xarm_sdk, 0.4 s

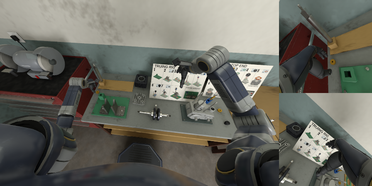R 510 -186 328, 0 0 -100, 100 0 0, 96, tips 15 -12 123, 21 106 124, 4 106 125, -13 107 122, -28 104 102. L 541 448 92, 0 0 -100, -93 -36 0, 46, tips 15 -16 124, 24 -77 126, 6 -78 125, -10 -40 66, -21 -39 59. Base. Camera 105 8 729, 56 6 -82, 11 -99 0
right.set_servo_cartesian([509.6, -186.0, 328.5, -179.9, -0.1, 90.0])
right.set_gripper_position(850)
right.move_thumb(14.9, -12.0, 123.1)
right.move_index(21.1, 105.6, 124.2)
right.move_middle(3.9, 106.3, 125.3)
right.move_ring(-12.6, 106.7, 121.6)
right.move_little(-28.2, 104.4, 102.2)
left.set_servo_cartesian([541.4, 447.7, 92.0, 179.8, 0.1, -68.9])
left.set_gripper_position(408)
left.move_thumb(15.1, -16.4, 124.5)
left.move_index(23.6, -77.1, 125.5)
left.move_middle(6.1, -77.8, 125.4)
left.move_ring(-9.7, -39.9, 66.0)
left.move_little(-20.9, -39.3, 59.5)
base.move(0.0, 0.0, 0.0)

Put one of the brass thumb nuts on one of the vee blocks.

right.set_servo_cartesian([509.4, -186.0, 328.6, -179.9, -0.1, 90.0])
left.set_servo_cartesian([556.0, 454.6, 81.5, 180.1, 0.0, -69.5])
left.set_gripper_position(424)
left.move_thumb(15.2, -15.4, 124.4)
left.move_index(23.6, -77.8, 125.5)
left.move_middle(6.0, -77.9, 125.2)
left.move_ring(-9.8, -39.9, 66.1)
left.move_little(-20.7, -39.3, 59.5)
